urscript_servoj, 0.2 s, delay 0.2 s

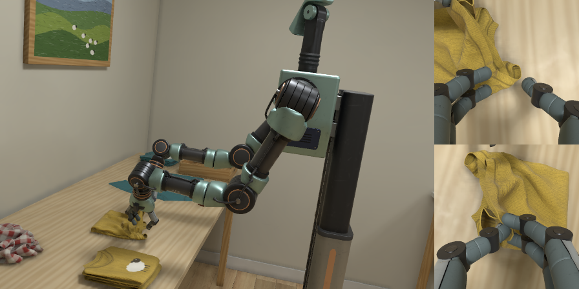R joints 27 -10 65 19 -82 -15, 591 -47 83, 14 47 -87, 94 23 27, 0, tips 0 -4 142, 12 3 144, -12 5 145. L joints 16 -7 79 22 -88 -10, 532 76 71, 10 -48 -87, -97 16 -20, 34, tips 0 26 145, 12 -25 147, -12 -25 147. Torso joints 824. Base. Camera 91 1359 646, 16 -97 -19, -98 -19 12
servoj([0.4728, -0.1660, 1.1315, 0.3388, -1.4306, -0.2547]) # right
rq_move(255) # right
set_thumb([0.000, -0.004, 0.142]) # right
set_index([0.012, 0.003, 0.144]) # right
set_middle([-0.012, 0.005, 0.145]) # right
servoj([0.2878, -0.1222, 1.3747, 0.3768, -1.5369, -0.1744]) # left
rq_move(186) # left
set_thumb([0.000, 0.026, 0.145]) # left
set_index([0.012, -0.025, 0.147]) # left
set_middle([-0.012, -0.025, 0.147]) # left
set_torso([0.824])
set_base([0.000, 0.000, 0.0000])

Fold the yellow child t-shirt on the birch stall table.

set_thumb([0.000, 0.013, 0.132]) # right
set_index([0.012, -0.009, 0.138]) # right
set_middle([-0.012, -0.011, 0.137]) # right
servoj([0.2748, -0.1250, 1.3392, 0.3913, -1.4706, -0.1638]) # left
rq_move(182) # left
set_thumb([0.000, 0.027, 0.145]) # left
set_index([0.012, -0.026, 0.147]) # left
set_middle([-0.012, -0.026, 0.147]) # left
